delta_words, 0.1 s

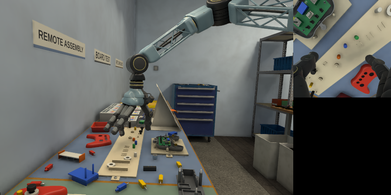R -42 230 819, 0 100 -1, -77 -1 -64, 117, tips 0 -71 177, 30 125 157, 0 69 178, -30 125 157. Camera 1103, 0 11 99, 100 -3 0

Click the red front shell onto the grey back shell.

R left 36 down 4 away 5 ccw 16 tipleft 1 open 21t500488500i500500500m500511500r500500500
